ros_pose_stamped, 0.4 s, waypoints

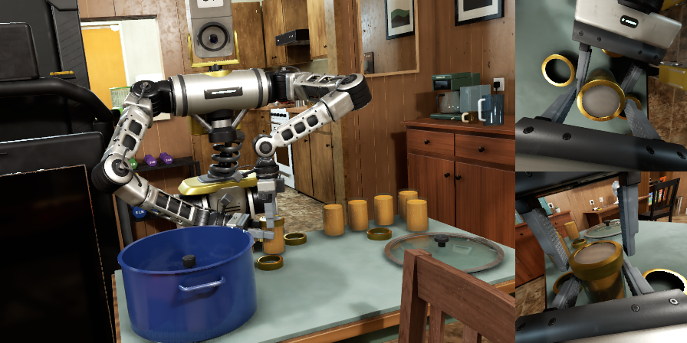R 295 52 76, 45 88 -17, 89 -46 0, 65. L 297 55 111, 0 1 -100, -91 41 1, 79. Base. Camera 1526 -345 492, -94 28 -18, 30 95 -9
right_pose: {position: {x: 0.2955, y: 0.0524, z: 0.0760}, orientation: {x: -0.654, y: -0.400, z: -0.549, w: 0.335}}
right_gripper: {position: 0.0646}
left_pose: {position: {x: 0.2967, y: 0.0552, z: 0.1111}, orientation: {x: -0.542, y: 0.840, z: 0.006, w: 0.002}}
left_gripper: {position: 0.0788}
base: {forward: 0.0000, left: 0.0000, turn_left: 0.000}

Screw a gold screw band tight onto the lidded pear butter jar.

right_pose: {position: {x: 0.2954, y: 0.0527, z: 0.0766}, orientation: {x: -0.654, y: -0.398, z: -0.548, w: 0.337}}
right_gripper: {position: 0.0598}
left_pose: {position: {x: 0.2963, y: 0.0551, z: 0.1108}, orientation: {x: -0.564, y: 0.826, z: 0.005, w: 0.002}}
left_gripper: {position: 0.0511}
base: {forward: -0.0003, left: 0.0000, turn_left: 0.000}
